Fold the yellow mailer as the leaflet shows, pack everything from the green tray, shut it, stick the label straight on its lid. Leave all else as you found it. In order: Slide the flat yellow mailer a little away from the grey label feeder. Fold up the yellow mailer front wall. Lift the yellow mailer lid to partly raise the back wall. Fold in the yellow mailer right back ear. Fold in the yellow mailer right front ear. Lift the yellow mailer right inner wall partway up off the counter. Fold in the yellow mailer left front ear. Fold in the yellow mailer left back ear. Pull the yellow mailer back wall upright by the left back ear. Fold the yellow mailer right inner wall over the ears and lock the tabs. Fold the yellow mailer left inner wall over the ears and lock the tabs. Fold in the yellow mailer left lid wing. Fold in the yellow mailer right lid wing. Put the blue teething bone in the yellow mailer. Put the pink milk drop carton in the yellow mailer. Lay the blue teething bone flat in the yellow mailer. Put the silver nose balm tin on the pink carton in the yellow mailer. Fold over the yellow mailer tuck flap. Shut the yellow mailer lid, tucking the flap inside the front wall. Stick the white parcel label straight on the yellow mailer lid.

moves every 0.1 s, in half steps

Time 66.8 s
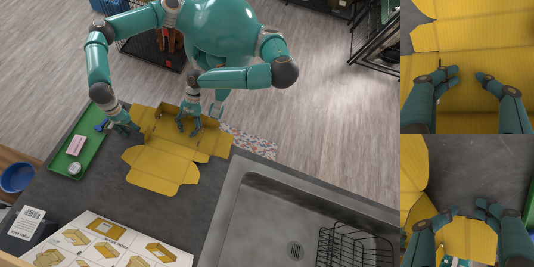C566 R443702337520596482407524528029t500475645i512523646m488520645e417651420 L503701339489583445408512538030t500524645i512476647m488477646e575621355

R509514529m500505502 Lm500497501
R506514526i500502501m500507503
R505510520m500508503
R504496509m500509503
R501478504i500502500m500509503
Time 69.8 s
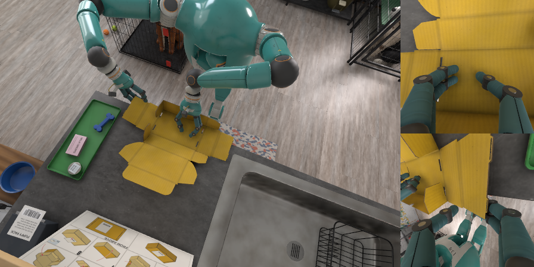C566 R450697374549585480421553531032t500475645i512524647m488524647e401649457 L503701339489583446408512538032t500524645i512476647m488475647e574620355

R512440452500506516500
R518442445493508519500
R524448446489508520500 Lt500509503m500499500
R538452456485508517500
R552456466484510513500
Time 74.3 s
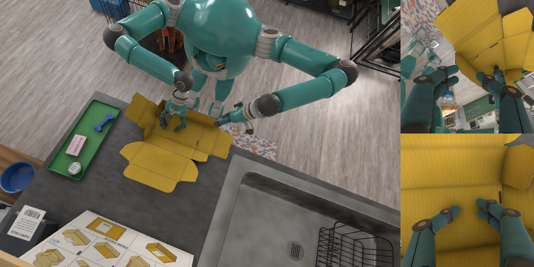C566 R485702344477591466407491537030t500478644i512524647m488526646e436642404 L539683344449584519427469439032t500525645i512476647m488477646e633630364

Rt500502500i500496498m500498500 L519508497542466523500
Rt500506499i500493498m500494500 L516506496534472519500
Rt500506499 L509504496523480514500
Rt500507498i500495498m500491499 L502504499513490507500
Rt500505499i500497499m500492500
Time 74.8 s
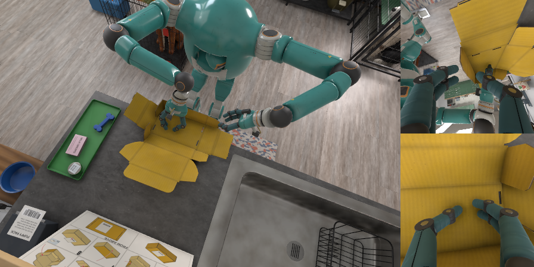C566 R485702344476591466408490537020t500484642i512517644m488525644e436642404 L541684344434571526444477420032t500525645i512476647m488477646e641635369

Rt500500501i500501500m500494501
Rt500497502i500503501m500497502
Rt500494502i500505501m500498502 L499502498
R499524504t500493502i500504501m500499502 L493514502
R499522504i500504501 L484528506500498500500
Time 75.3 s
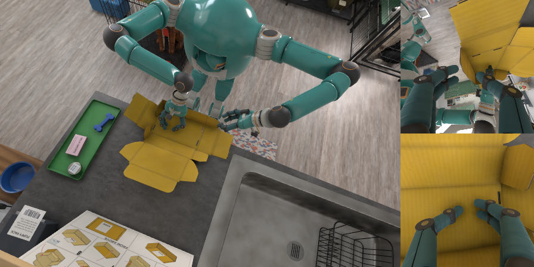C566 R484702344476591467408489537022t500484642i512520645m488524644e436642404 L540686344434571526444477420032t500525645i512476647m488477646e641635368

R501520502t500493502 L477542511
Rt500493503m500501503 L470550511500498500500e483498485
L471546499502494499500e476502480
L473530485e473506477
Rt500493502m500501502 L474512471491508504500e474502479
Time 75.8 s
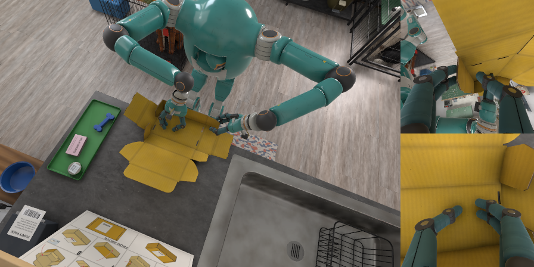C566 R484702344476591467408489537024t500483643i512522646m488524645e436642404 L533696344434571525446478419032t500525645i512476647m488477646e636636363

L475496467477524509500
Ri500501501 L476490473468534512500
L475494483464538513500
L478496490464540513500
L479496493463540515500i500502499
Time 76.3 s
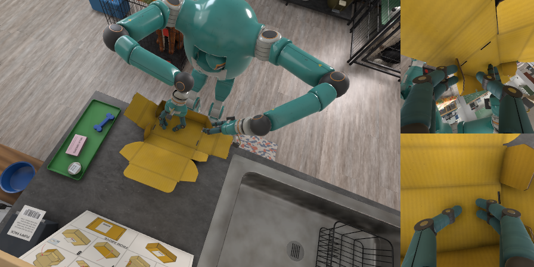C566 R484702344476591467408489537025t500482643i512523647m488524645e436642404 L527694339434571525428450452033t500525645i512475647m488476646e630638359

L478496497461540515500
L479498501462540513500i500503499
L481498503464540513500
L483500504463540515500
L484500506463540515500e493500496
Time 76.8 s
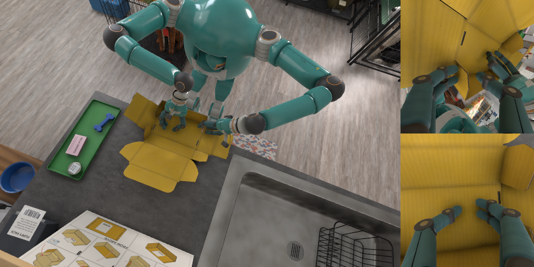C566 R484702344476591467408489537025t500482643i512523647m488525645e436642404 L522694340434571524428431503032t500525645i512476646m488476646e627641356

L481500510464540513500e489502493
L470504511466536512500i500502500e483510487
L459510514470532511500e475506485
L450512526482520508500i500500501
L452512535i500499500
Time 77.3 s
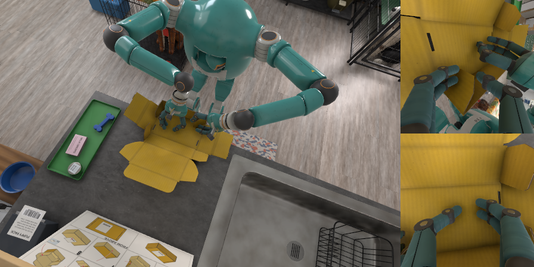C566 R484702344476591467408490537026t500481643i512523647m488525645e436643404 L512695346434571524440430539032t500525645i512477647m488475646e621642353

L464506534
L482508529i500499500
L503502503
L522496477502498500500m500502500
L538492458507492498500
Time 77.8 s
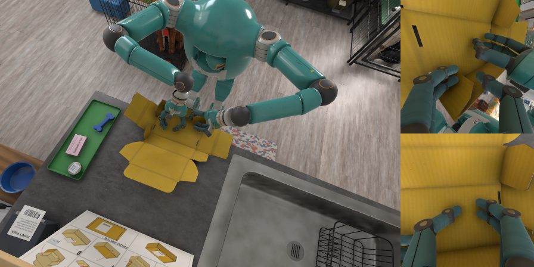C566 R484702344476591467408490537026t500481643i512523647m488525645e436642404 L512695347433571524439430537032t500525645i512476647m488476646e620641353

L546490456514486495500
L544488464523476491500
L542486474532468489500m500499500
L539470475535464486500
L538456473535462486500
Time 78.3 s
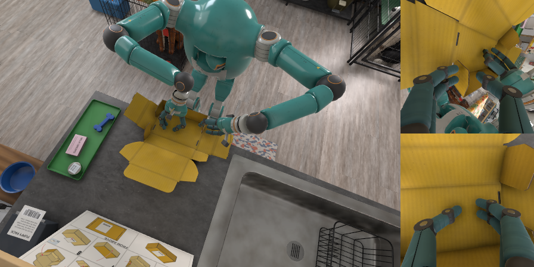C566 R484702344476591467408490537026t500481643i512523647m488525645e436642404 L523689338434571524427431501032t500525645i512476647m488476646e627640357

L531456475530470489500e516476517
L523468481520478493500
R500522502 L511484488511488497500
hold
hold
hold
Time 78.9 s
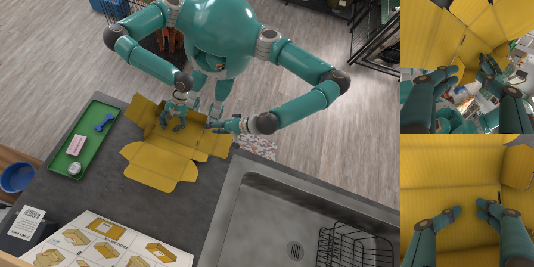C566 R484702344476591467408490537026t500481643i512523647m488525645e436642404 L528683335433570524426436482032t500525645i512476647m488476646e630637359

hold
hold
L499502498
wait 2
L502504478489512501500
L503506457478526505500
L502506436467538508500
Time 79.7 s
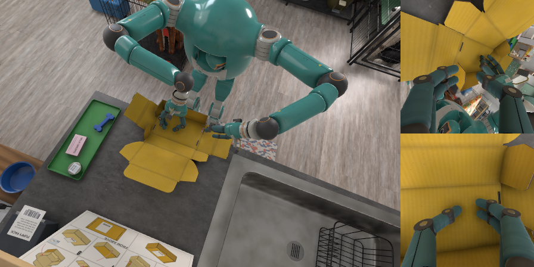C566 R484702344476591467408490537026t500481643i512523647m488525645e436642404 L528684330435572525426433499032t500525645i512476647m488476646e628638358

Rt500495502 L503506422458546510500
L503506416454550511500
L503508416454552511500
L502510418454552511500e447516474
L501516422454548509500
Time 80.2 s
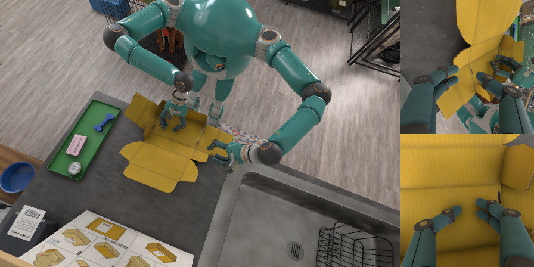C566 R484702344476591467408490537026t500481643i512523647m488525645e436642404 L529686308439575524447439558032t500525645i512476647m488476646e615643350

L495540445467534508500
L486566474482520506500
L470562495491508502500
L454542509
L446522519498500500500
